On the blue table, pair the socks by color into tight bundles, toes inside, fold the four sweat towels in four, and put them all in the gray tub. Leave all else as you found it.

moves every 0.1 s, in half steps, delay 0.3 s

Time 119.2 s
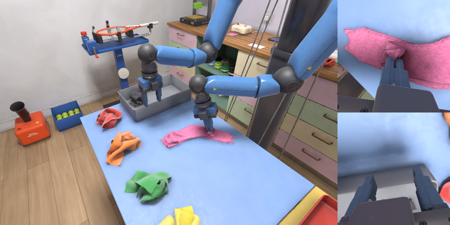C538 R479624426500600500417500444060e546582467 L545648403528595489412530536002e607585399

L496504501500500500513
L496502501500500500500
R501498501 L497500500500500500522
L496498501
L496498501
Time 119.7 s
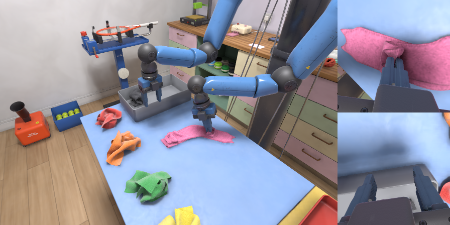C538 R479624426500600500417500444060e546582467 L544649403529595488412531536004e605584400

R500500500 L492496503
L489492506
L490478504503500506500
L494466503506500514503
L500466500507500521500
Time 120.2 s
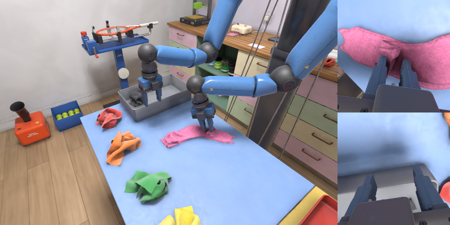C538 R479624426500600500417500444060e546582467 L542648404529595488412531536024e603583400

L508474497510500524500
L527484490510502521500
L546494481507502518500
L559500476506502517500
L562502476504502513500
